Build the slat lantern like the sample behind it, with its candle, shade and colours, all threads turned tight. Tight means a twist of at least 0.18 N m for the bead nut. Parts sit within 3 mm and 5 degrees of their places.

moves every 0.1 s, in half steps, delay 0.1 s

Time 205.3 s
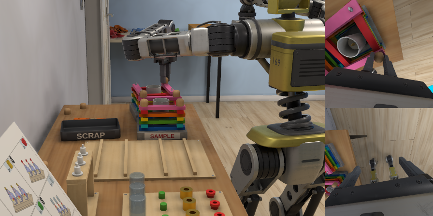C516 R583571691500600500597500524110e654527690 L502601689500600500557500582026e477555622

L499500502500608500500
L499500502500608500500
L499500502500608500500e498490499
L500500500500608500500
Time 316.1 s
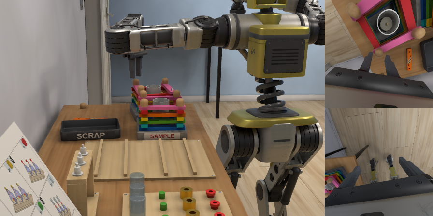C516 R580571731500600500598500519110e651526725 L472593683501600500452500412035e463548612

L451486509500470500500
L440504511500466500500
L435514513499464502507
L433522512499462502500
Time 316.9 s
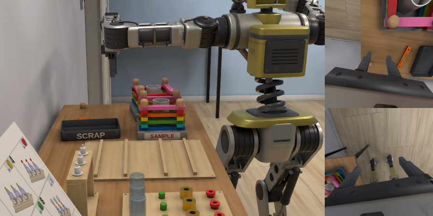C516 R580571731500600500598500519110e651526725 L446596688501600500506500400042e461545618

L440534511500462500500
L440536511502462501500
L442540511501462503500
L444540510499462502500
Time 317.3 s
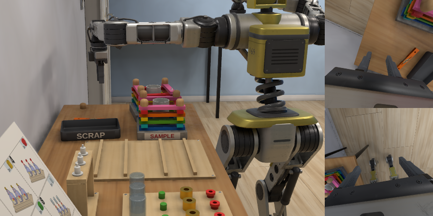C516 R580571731500600500598500519110e651526725 L435602690501600500531500405042e460544623

L444540510500464500500
L447542509500464500500
Re500502500 L451544509500466500500e500494549
L463542507501478503500
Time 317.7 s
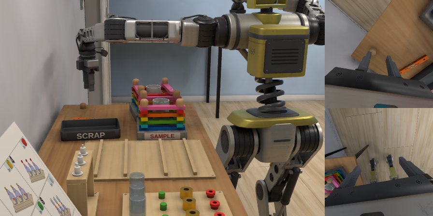C516 R580571731500600500598500519110e651526725 L421613692501600499559499419042e460542635

L474532507501488503500
L488520502
hold
hold
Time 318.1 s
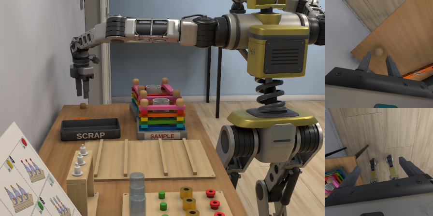C516 R580571731500600500598500519110e651526725 L417619693500600500565500424042e460543640

hold
L498514499
L497530501
L500536500
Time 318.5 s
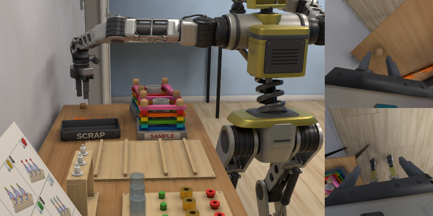C516 R580571731500600500598500519110e651526725 L417620693500600500565500424042e460543640

L502536501
L500532500
L500528500
L500516500
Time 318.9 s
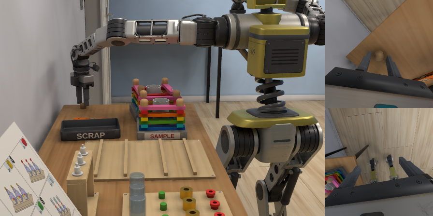C516 R580571731500600500598500519110e651526725 L417628693500600500565500424042e461546643

hold
L500500500
L500500500500500500460
L500500500500500500460
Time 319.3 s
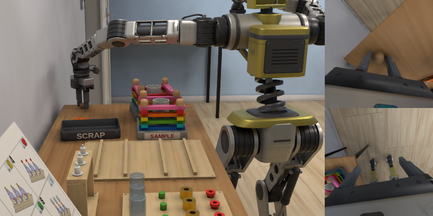C516 R580571731500600500598500519110e651526725 L417630693500600500565500424038e461546644

L500500500500500500474
hold
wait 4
L500476500
L500448500
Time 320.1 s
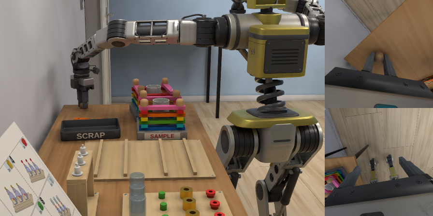C516 R580571731500600500598500519110e651526725 L417628693500600500565500424026e460546643

L500422500
L500406500
L500400500
L500406500e503474488
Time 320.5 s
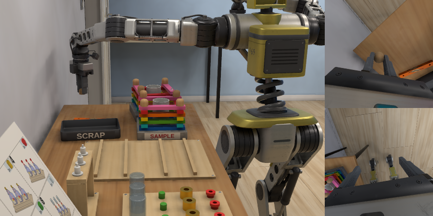C516 R580571731500600500598500519110e651526725 L416611693500600500565500424026e460542638

L500424500e500480494
L502444501
L501472498
hold
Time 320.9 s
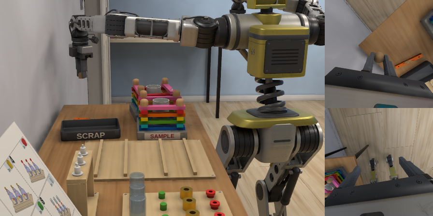C516 R580571731500600500598500519110e651526725 L417596693500600500565500424026e460539636

hold
hold
B496500500
B484500500
B469500500
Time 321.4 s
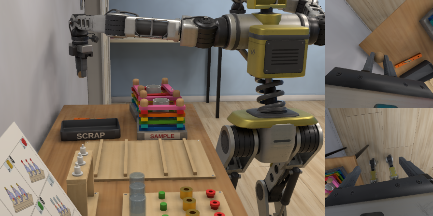C516 R580571730500600500598500519110e651526725 L417596693500600500565500424026e460539635

L500498496 B456500500
B448500501
B445500501
B449500500
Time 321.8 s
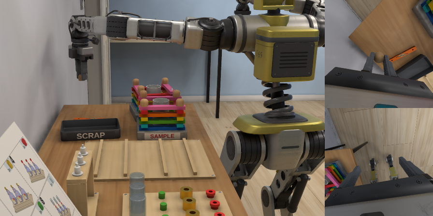C516 R583571713500600500598500519110e654526708 L420596676500600500565500424026e463539618

B458500500
B471500500
B486500500
hold
